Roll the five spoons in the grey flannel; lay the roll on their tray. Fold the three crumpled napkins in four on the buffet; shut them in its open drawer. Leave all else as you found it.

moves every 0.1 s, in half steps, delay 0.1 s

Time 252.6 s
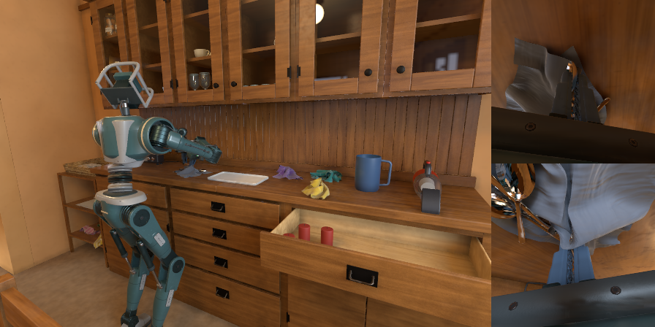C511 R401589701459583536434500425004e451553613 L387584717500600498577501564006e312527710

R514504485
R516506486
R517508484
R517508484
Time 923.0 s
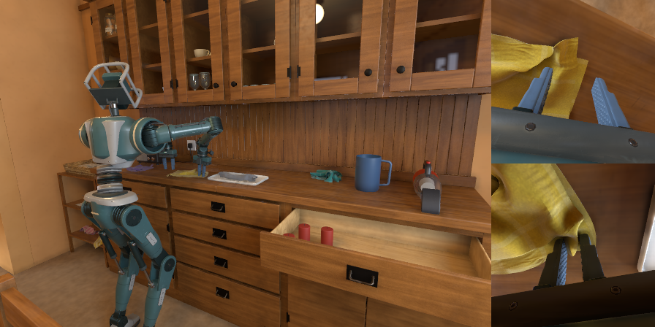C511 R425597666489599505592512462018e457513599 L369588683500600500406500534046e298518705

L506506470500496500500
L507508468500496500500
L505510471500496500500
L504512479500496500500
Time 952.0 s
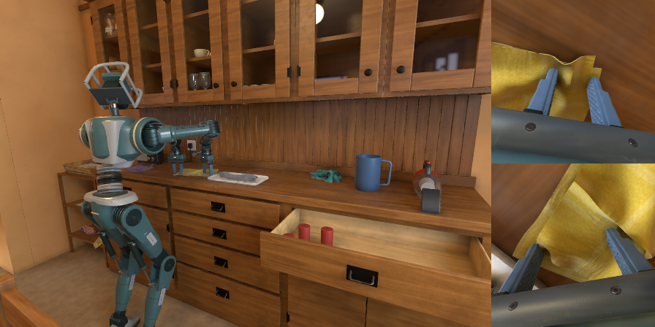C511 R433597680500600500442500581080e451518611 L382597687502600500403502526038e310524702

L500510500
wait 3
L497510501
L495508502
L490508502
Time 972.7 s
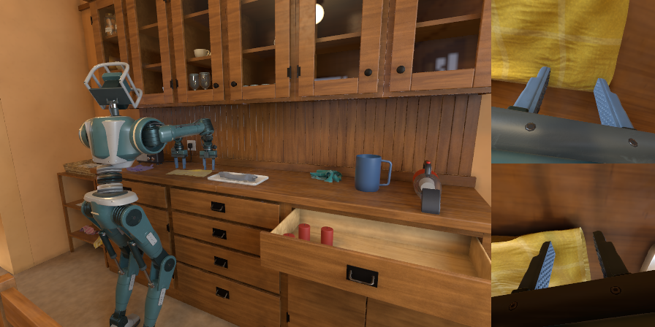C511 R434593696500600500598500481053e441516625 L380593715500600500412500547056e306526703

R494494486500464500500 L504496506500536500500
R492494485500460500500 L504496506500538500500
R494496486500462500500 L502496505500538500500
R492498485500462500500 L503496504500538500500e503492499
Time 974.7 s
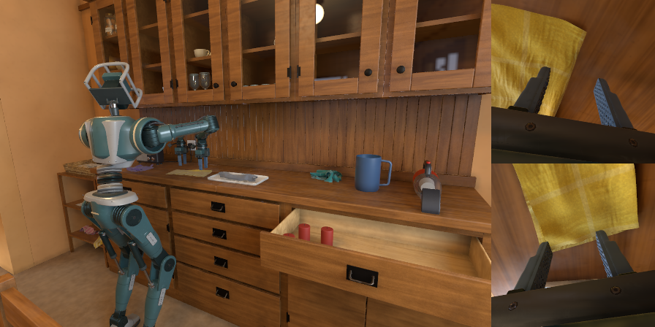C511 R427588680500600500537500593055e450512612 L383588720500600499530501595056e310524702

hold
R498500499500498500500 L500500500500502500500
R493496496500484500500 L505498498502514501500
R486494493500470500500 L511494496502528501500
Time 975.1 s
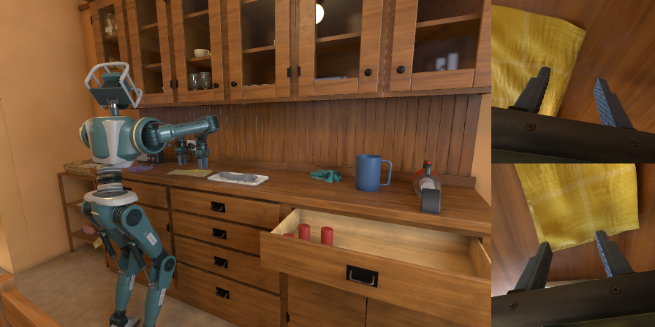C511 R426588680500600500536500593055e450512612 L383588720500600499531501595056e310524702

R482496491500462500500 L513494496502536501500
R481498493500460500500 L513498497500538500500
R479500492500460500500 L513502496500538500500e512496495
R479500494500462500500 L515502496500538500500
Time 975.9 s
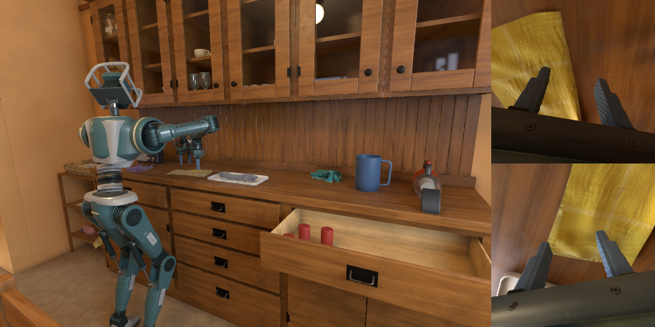C511 R418587677500600500482500598055e450512612 L388587719499600500575500566056e316524700

R479502492500462500500 L513500496501538498500
R479502492500462500500e495492506 L513500497501536498500
R479500492500462500500e495492506 L513500497500536500500
R479498492500462500500 L513500496500538500500
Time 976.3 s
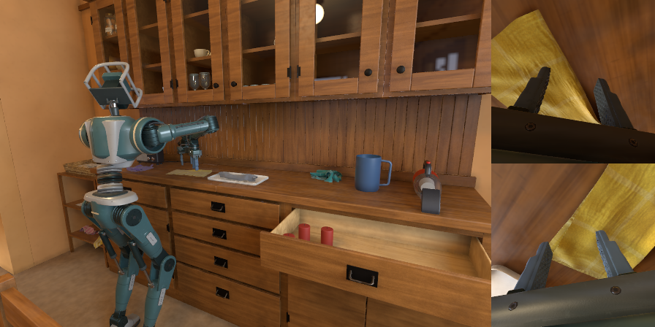C511 R414587675500600500454500589055e450511613 L391587718500600500590500543056e318525699

R479500492499462502500 L515500496500538500500
R479500494500462500500 L515500496500536500500
R474502503500462500500 L519502494500538500500e523496489
R466504510500462500500 L523506489500538500500
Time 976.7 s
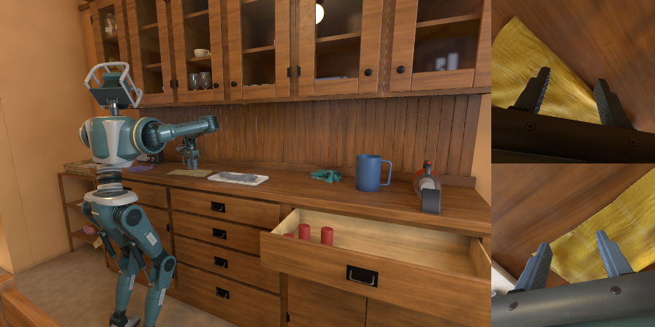C511 R409587673500600500431500572055e449511613 L394587717500600500599500516056e322525697

R462506514500462500500 L529506488500538500500
R460506518500462500500 L530506484500538500500
R462506517500464500500 L529506483502534501500
R468506515500470500500 L525506486500530500500
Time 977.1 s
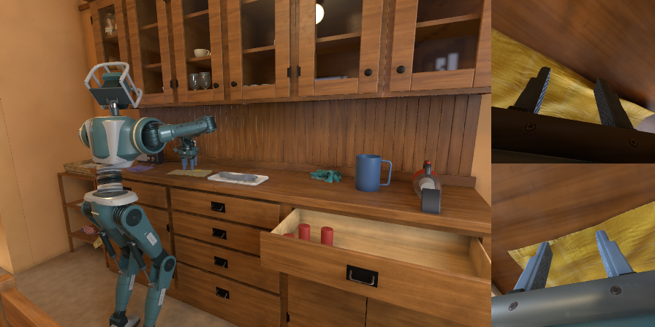C511 R401588676500600500413500549055e446512619 L400588714500600500599500487056e328526693

R476504512500478500500 L520504492500524500500
R485502508500486500500 L513502496501516498500
R492502503
R497500501500498500500
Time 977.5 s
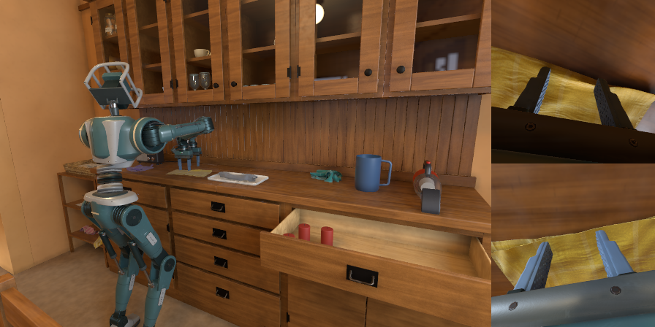C511 R396589679500600500406500533055e442513623 L404589712500600500595500469056e333527690

hold
hold
R500504500 L501504498
R501508503 L502508496
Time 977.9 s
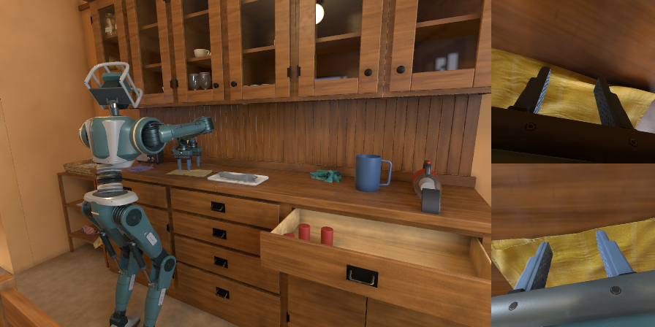C511 R395589679500600500405500532055e442513624 L404589712500600500595500469056e333527690

R502514505 L504512493499502502500
R504516506500502500500 L504516491
R504518506 L505518489500502500500
R504518504500502500500 L506516492500502500500
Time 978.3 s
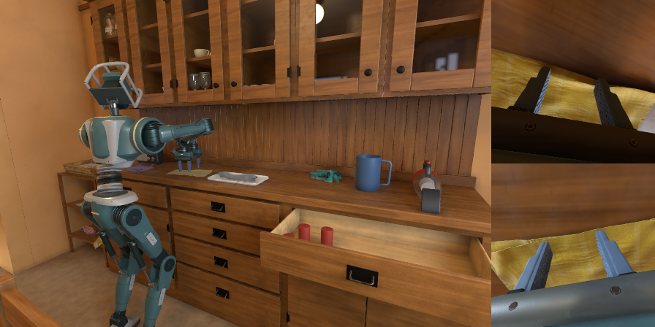C511 R396592680500600500405500533055e441515624 L405592710499600500595501468056e334528689

R501516503 L503516495
R500514500 L501514498
R500512500 L499512502
R500508500 L499510502
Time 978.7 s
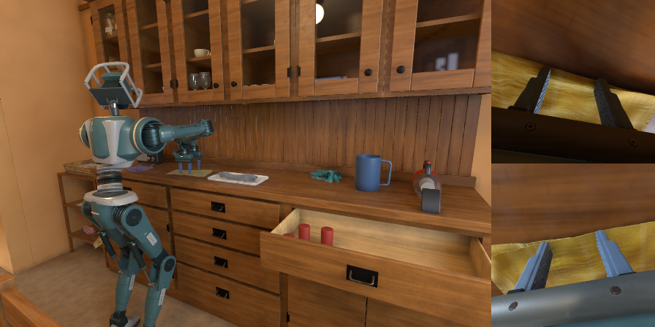C511 R396595680500600500406500533055e441517625 L406595709499600500594501467056e335530688

R499504502 L500506500
R500502500
hold
hold
hold
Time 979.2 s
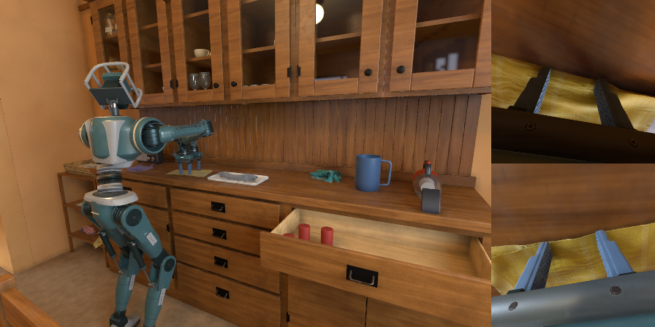C511 R396596681500600500406500533055e441518625 L406596710499600500594501467056e335531688

R500502500 L500502500
R500504500 L500504500
R500506500 L500506500
R500508500500500500494 L500506500500500500490
R500508500 L500506500500500500490
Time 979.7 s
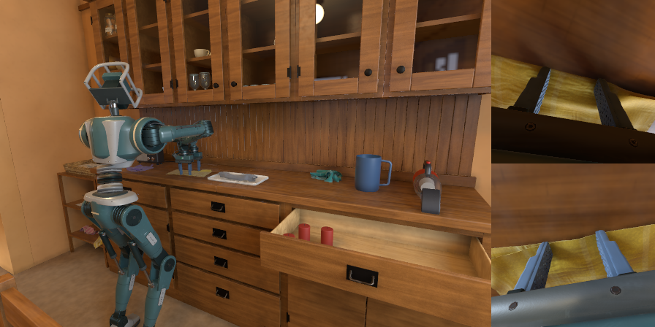C511 R396597681500600500406500533055e441518625 L406597710499600500594501467056e335531688

R500508500 L500508500500500500497
R500508500499500502500 L500508500500500500504
R500508500499500502490 L500506500500500500497
R500506500500500500490
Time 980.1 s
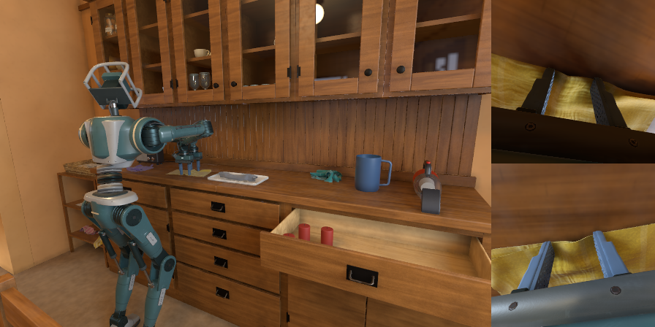C511 R396597681500600500406500533045e441518625 L406597710500600500594500467046e335531688

R500506500500500500503
hold
hold
hold
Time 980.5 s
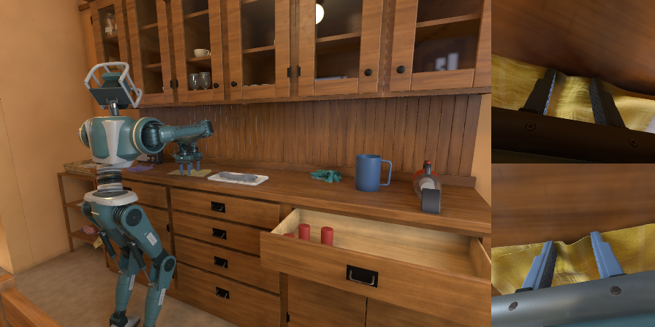C511 R396597681500600501406500533044e441518625 L406597710500600500594500467043e335531688

R501506498499500502490 L500506500500500500492
R501506498499500502490
hold
R500506500498500499503
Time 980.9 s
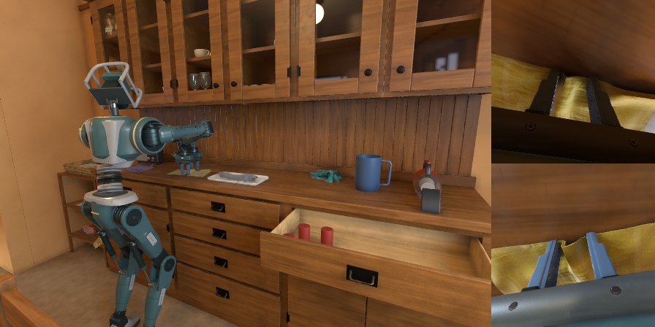C511 R396597681500600501406500533034e441518625 L406597709500600500594500467035e335531688

R500506500498500499497 L500506500500500500495
hold
R501506498499500502500
hold
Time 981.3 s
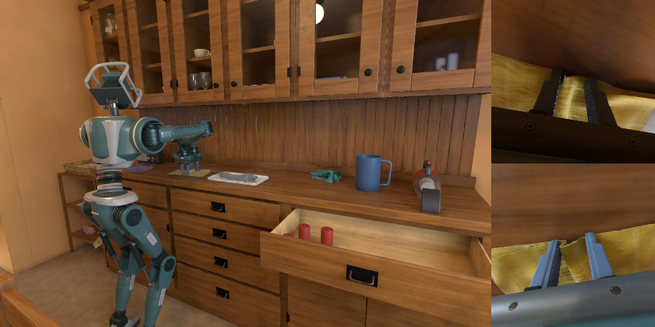C511 R396597681500600500406500533031e441518625 L406597709500600501594500467031e335531688

R501506498500500500492 L499506502497500501493
hold
R500508500 L500506500500500500500
hold
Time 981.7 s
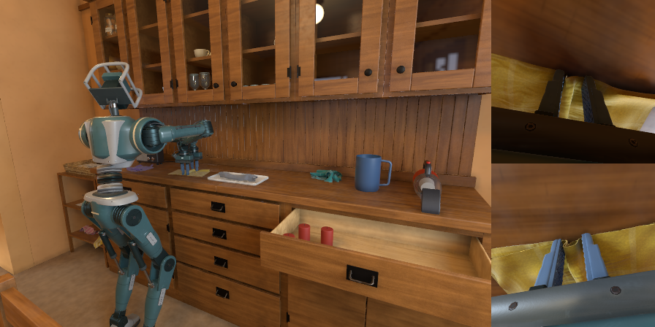C511 R396597681500600501406500533023e441518625 L406597709500600500594500467024e335531688

R500506500499500502495 L500506500500500500494
hold
hold
hold
R501506498498500499493 L500506500500500500494
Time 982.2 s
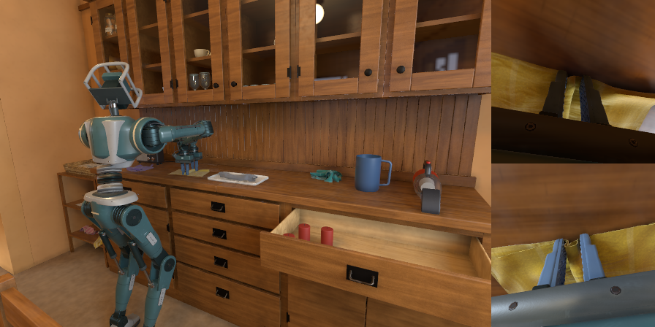C511 R396597681500600501406500533019e441518625 L406597709500600500594500467018e335531688

hold
R500506500499500502494 L502506501500500500494
R501506498499500502500
R501506498500500500494 L500506500500500500495
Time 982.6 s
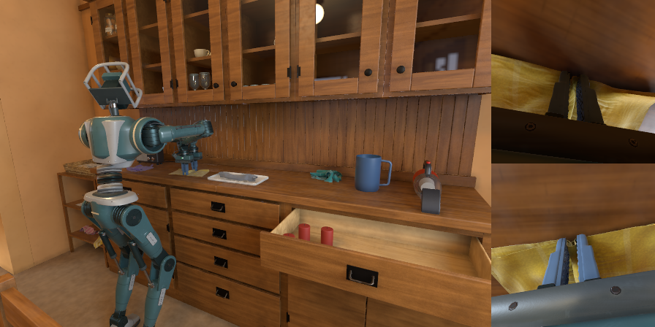C511 R396597681500600500406500533011e441518625 L406597710500600500594500467010e335531688

R500506500498500499494 L500506500500500500495
R500506500497500501495
hold
R501508498500500500500
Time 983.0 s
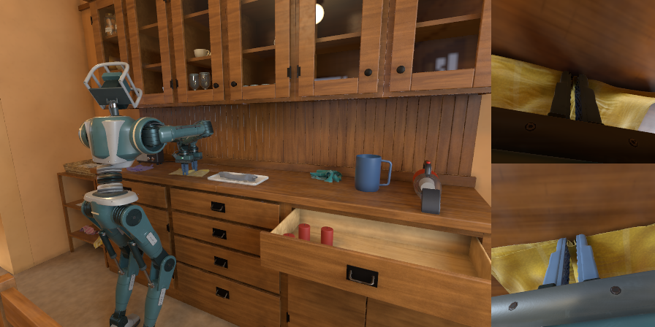C511 R396597681500600500406500533010e441518625 L406597709500600500594500467007e335531688

hold
R500506500
hold
hold
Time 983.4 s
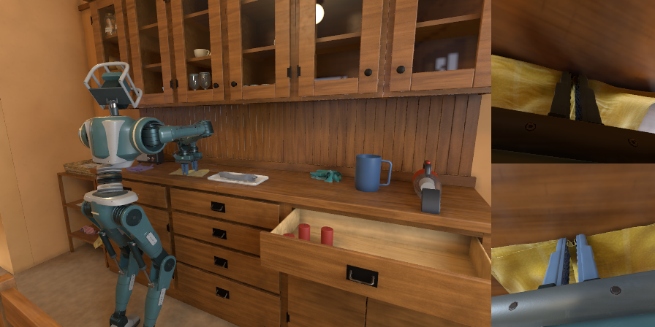C511 R396597681500600501406500533010e441518625 L406597709500600500594500467007e335531688

R501502498500500500510
R501498498500500500503
R500494500
R499494502497500501504
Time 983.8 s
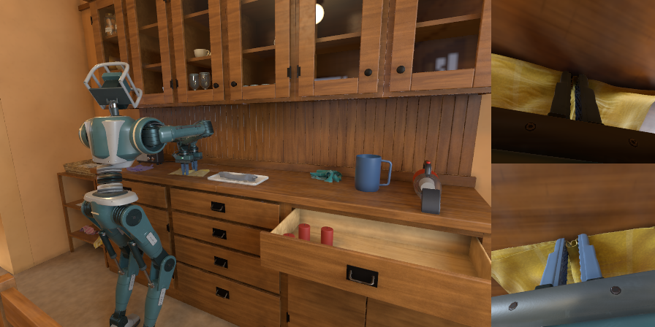C511 R396597680500600501406500533014e441518625 L406597709500600500594500467007e335531688

R496496503
R496498503500500500509
R495500502
R495502502
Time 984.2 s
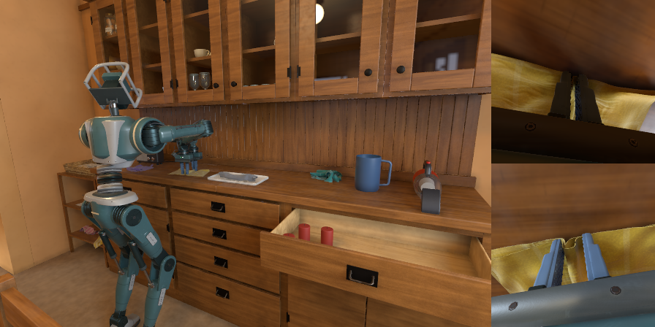C511 R395596681500600500406500533024e441518625 L406597709500600500594500467007e335531688

R495502502
R496502503
R499504502
R500506500
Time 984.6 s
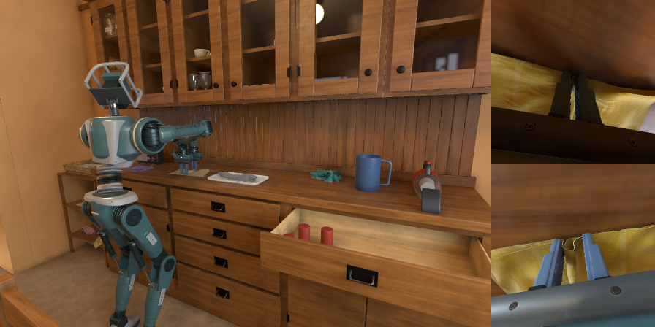C511 R394596681500600500406500533024e440518626 L406597709500600500594500467007e335531688

hold
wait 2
R502502501
R502504501
R502508501
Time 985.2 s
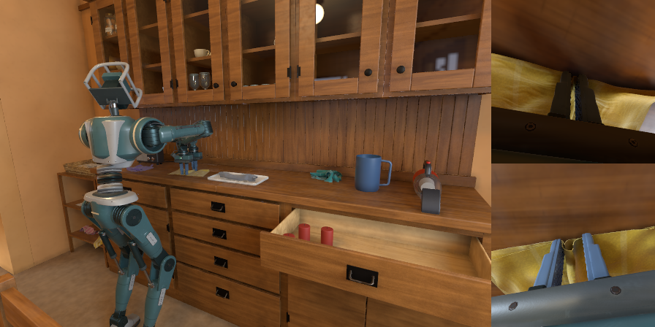C511 R395597681500600500406500533024e440518626 L406597709500600500594500467007e335531688

R500508500
R500508500
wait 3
R502506501500500500493
R503506499
R505506498499500502490
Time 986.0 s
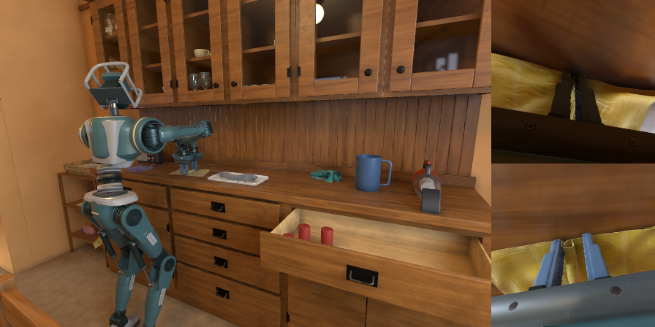C511 R395597681500600500406500533023e440519626 L406597709500600500594500467007e335531688

hold
R503506499500500500496
R505506498
R505506498498500499494
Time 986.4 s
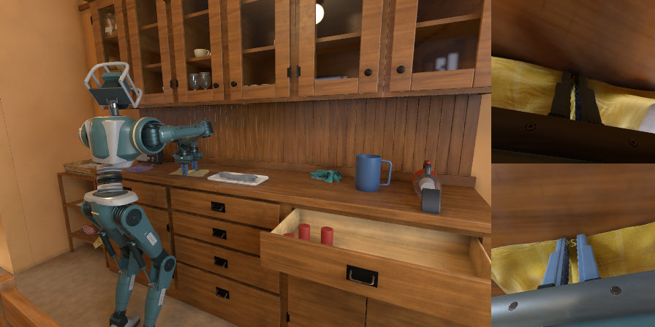C511 R395597681500600501406499533012e441519626 L406597709500600500594500467007e335531688

R508506497497500501494
R505506498499500502495
R505506498500500500495
hold
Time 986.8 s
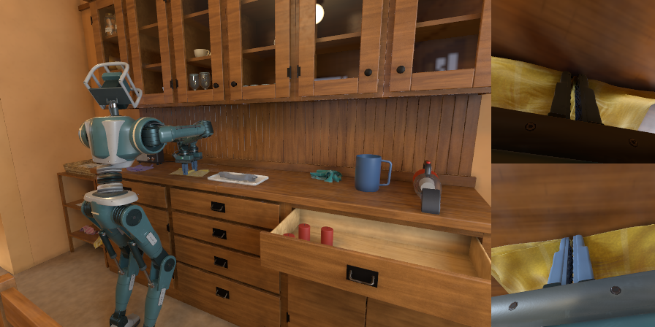C511 R396597681499600500406499533003e441519625 L406597709500600500594500467007e335531688

hold
hold
R501508498498500499490
hold
hold
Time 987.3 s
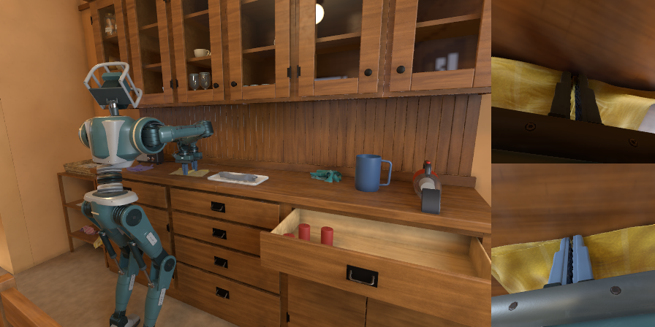C511 R396597681500600500406500533003e441519625 L406597709500600500594500467007e335531688

R501502498 L500502500
R501496498 L500496500
R503484499499500502500 L500484500
R500470500 L500470500
R500460500 L500460500
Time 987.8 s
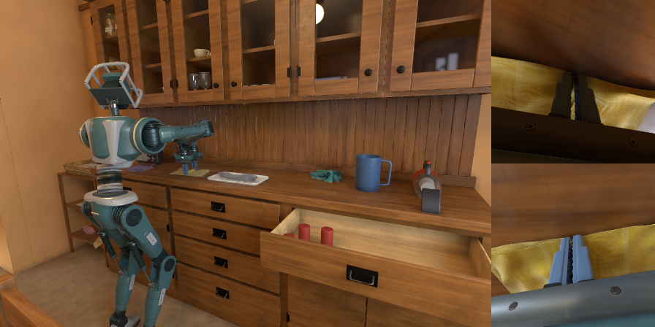C511 R396596681500600500406500533003e441518625 L406596709500600500594500467006e334531688

R500456500 L500456500
R500454500 L500454500
R500454500 L500454500
R500454500 L500454500
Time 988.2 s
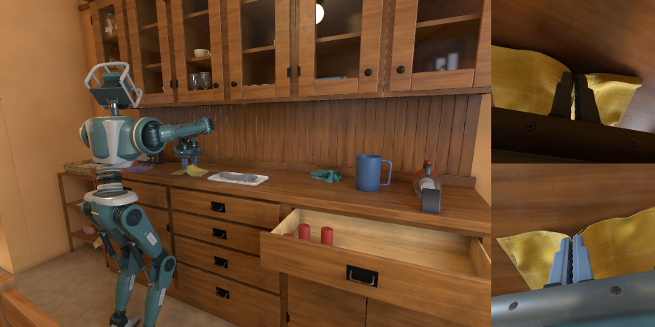C511 R396587681499600500406500533003e442513623 L406587709500600500594500467006e333526690

R500454500 L500454500
R501456498 L502454501
R503456499 L503456499
R505454498 L505454498
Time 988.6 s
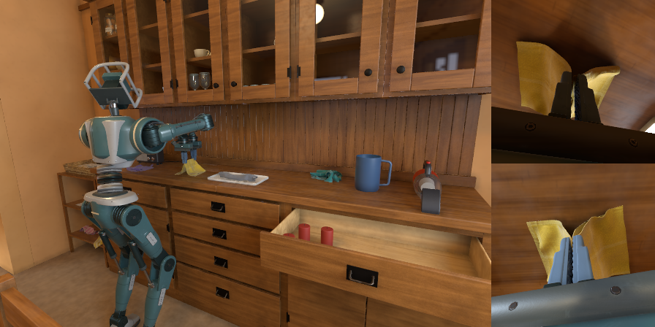C511 R397576680499600500406500533003e442509622 L406576709500600500594500467006e333521690

R508456497 L506454496
R507458499 L508458497
R508464497498500499500 L508466497498500499500e510478489
R513476496497500496500 L513476496497500496500e510482489
